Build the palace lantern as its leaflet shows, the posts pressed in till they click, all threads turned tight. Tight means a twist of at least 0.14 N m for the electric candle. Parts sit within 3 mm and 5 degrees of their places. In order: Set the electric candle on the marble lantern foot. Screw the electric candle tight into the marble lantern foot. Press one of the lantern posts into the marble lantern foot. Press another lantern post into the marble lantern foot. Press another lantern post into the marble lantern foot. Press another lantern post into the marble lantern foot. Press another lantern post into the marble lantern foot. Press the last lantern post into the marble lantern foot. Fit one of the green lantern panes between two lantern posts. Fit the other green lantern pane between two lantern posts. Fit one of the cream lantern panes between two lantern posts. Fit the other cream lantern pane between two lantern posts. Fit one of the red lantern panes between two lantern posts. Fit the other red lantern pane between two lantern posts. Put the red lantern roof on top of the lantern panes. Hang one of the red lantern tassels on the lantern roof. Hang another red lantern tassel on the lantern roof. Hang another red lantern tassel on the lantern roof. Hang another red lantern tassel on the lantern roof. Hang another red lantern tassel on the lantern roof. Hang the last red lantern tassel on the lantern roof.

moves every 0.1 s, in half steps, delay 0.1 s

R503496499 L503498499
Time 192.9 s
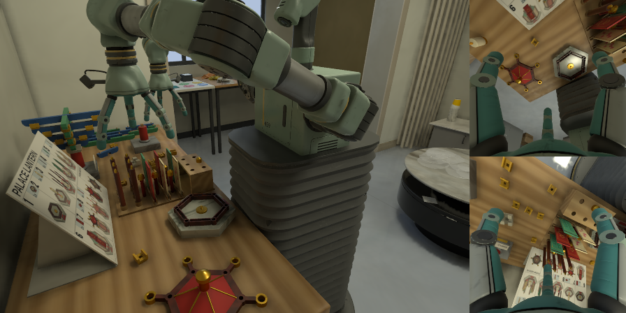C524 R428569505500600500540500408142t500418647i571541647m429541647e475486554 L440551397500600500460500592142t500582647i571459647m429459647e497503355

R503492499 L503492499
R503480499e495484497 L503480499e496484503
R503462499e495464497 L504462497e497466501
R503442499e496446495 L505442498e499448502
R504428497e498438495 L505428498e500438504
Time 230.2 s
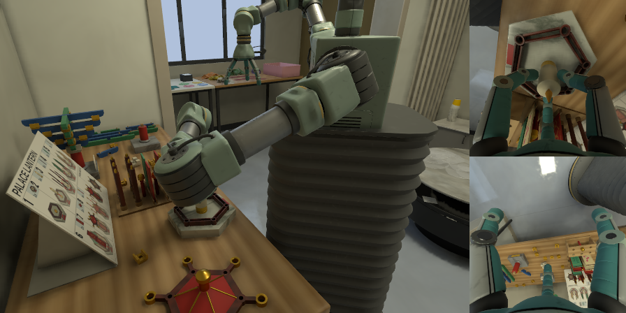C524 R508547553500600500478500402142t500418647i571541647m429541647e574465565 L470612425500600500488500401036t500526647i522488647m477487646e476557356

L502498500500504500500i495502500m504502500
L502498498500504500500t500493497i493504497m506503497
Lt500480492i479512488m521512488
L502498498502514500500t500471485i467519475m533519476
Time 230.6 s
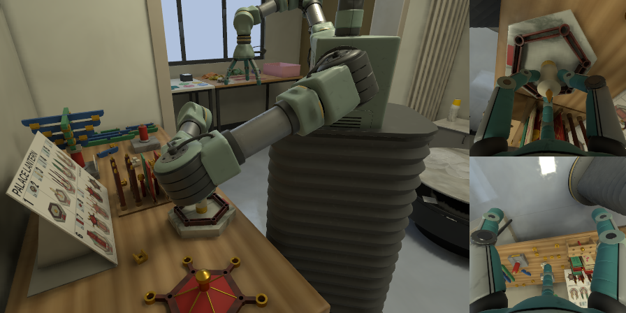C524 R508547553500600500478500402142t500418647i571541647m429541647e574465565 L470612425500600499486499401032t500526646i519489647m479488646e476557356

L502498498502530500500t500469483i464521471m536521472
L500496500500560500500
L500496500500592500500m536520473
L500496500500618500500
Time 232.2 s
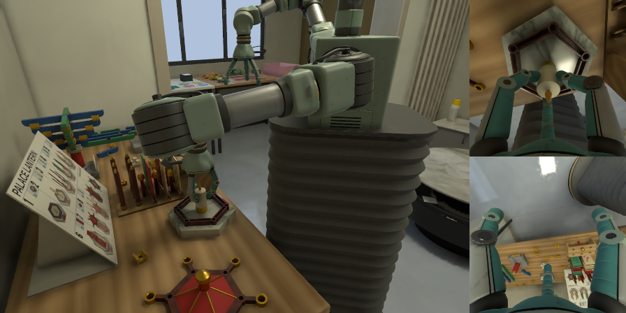C524 R508547553500600500478500402142t500418647i571541647m429541647e574465565 L470612425500600499445500583029t500523646i518489646m480488646e470536357

L504496501500640500500
L504494501500640500500i464519472
L506496501500640498500
L506494499500640498500
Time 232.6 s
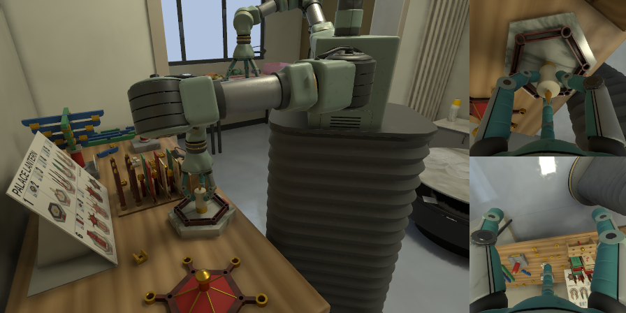C524 R508547553500600500478500402142t500418647i571541647m429541647e574465565 L469612425499600500518500598029t500523646i518489646m480488646e468528360

L506494499500640498500
L506494499500642500500
L506494499500642500500
L506494497500642500500
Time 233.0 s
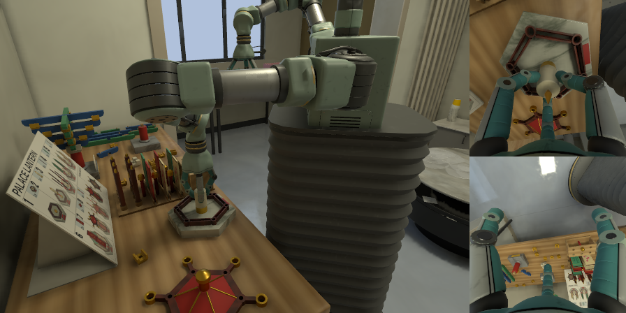C524 R507548553500600500478500402142t500418647i571541647m429541647e574465565 L469612425500600500581500559029t500523645i518488646m480488646e467522363

L506494497500640500500
L504494498500634500500
L504494498500624500500i466522472m537518474
L503494496500606500500
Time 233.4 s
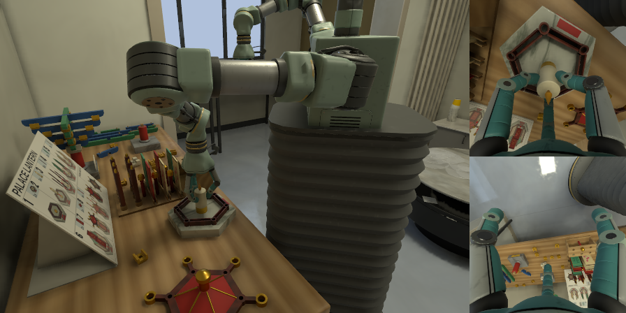C524 R508548553500600500478500402142t500418647i571541647m429541647e574465565 L470612426500600500599500488029t500522645i515486646m478490646e467516366

L503494496500586500500i470525473m540515473e500492502
L501494494500562500500
L501494494500538500500i476530474m544509472
Li476533474m545508471
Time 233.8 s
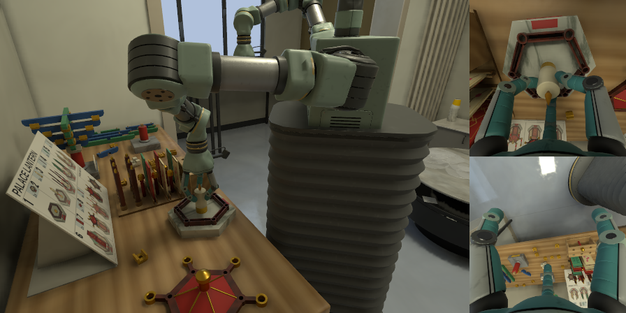C524 R508548553500600500478500402142t500418647i571541647m429541647e574465565 L470612426500600500584500446029t500521645i510481645m475495646e467514367

L500494496i477535473m545506471
Lt499473484i478537473m545505472
hold
Lt499479489i481530480m538505479
Lt500492497i492509496m512503496
L500492498t500501500i500499500m499500500
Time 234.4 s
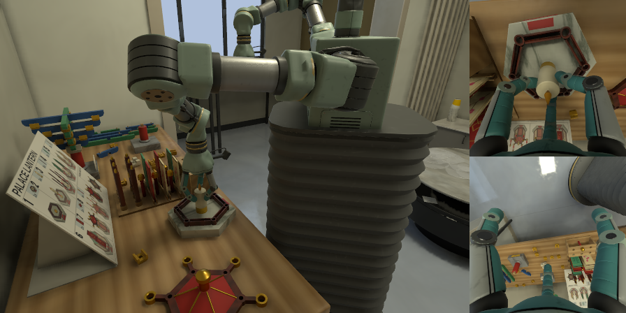C524 R508548553500600500478500402142t500418647i571541647m429541647e574466565 L470612425500600500582500442029t500522645i510480645m476496645e467514367

Lt500502500i502499500m498499500
L502490498t500503500i503499500m498498500
L502488498t500503500i503499500m497497500
L502482498t500513500i517498500m492490500
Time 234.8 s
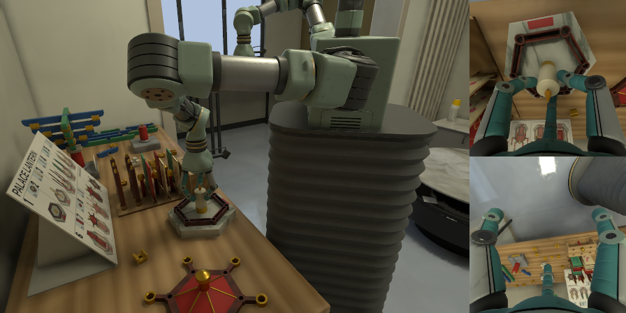C524 R508547553500600500478500402142t500418647i571541647m429541647e574466565 L470612425500600500581500442036t500525646i512478645m474495646e467513367

L502466498t500514501i519500501m492488501
L502442498t500510501i517501501m494489501
L503414496i509502501
L503394492m499497500
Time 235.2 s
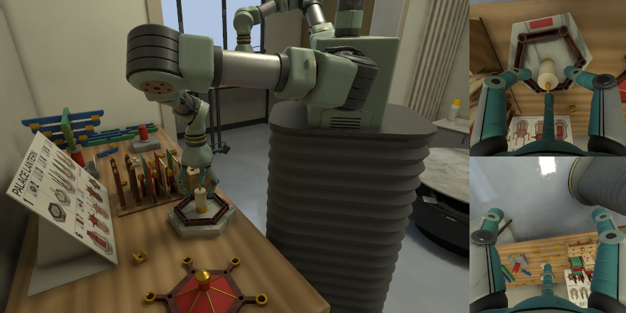C524 R508548553500600500478500402142t500418647i571541647m429541647e574466565 L470606425500600500581500441060t500538647i531479646m466483647e467510366

L506382483i502501500
L506380471m500499500
L510388450
L512398432
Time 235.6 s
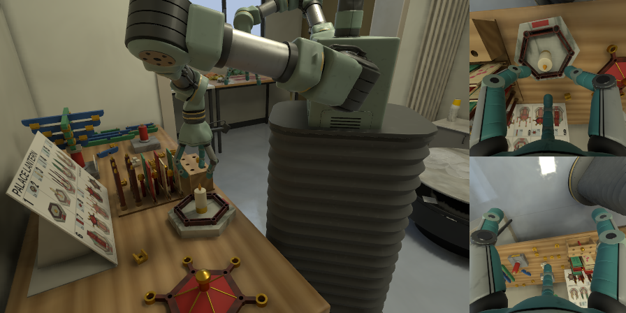C524 R508548553500600500478500402142t500418647i571541647m429541647e574466565 L470588423500600500581500441062t500539647i533480647m466481647e472498361

L515420411
L516440401
L516462401
L516478415
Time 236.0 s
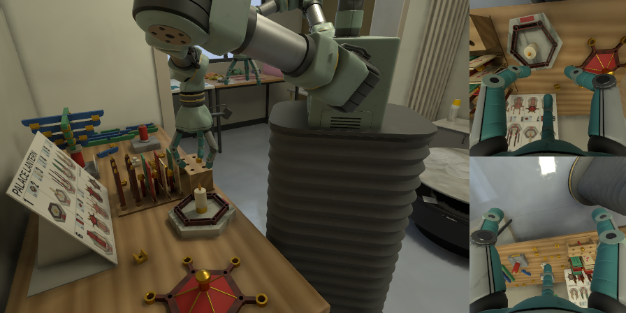C524 R508547553500600500478500402142t500418647i571541647m429541647e574466565 L472576410500600500581500441062t500539647i533480647m466481647e481490347

L511488442
L506494469
hold
hold
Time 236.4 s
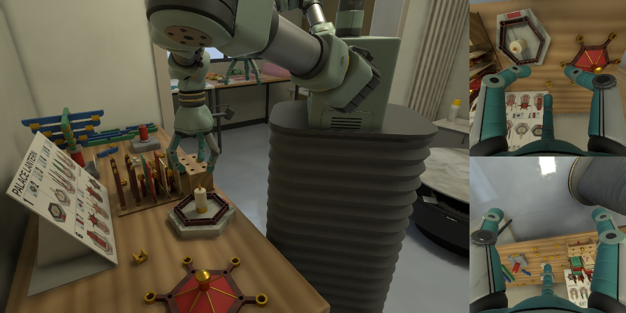C524 R508547553500600500478500402142t500418647i571541647m429541647e574466565 L474574401500600501581500441062t500539647i533480647m466481647e488491336

hold
hold
B500499502
B500497509
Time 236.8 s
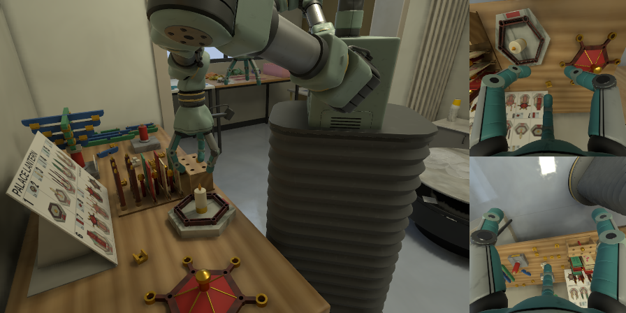C524 R508547553500600500478500402142t500418647i571541647m429541647e574466565 L474574400500600500581500441062t500539647i533480647m466481647e488491336

B500493520
B500489532
B501484543
B501481552
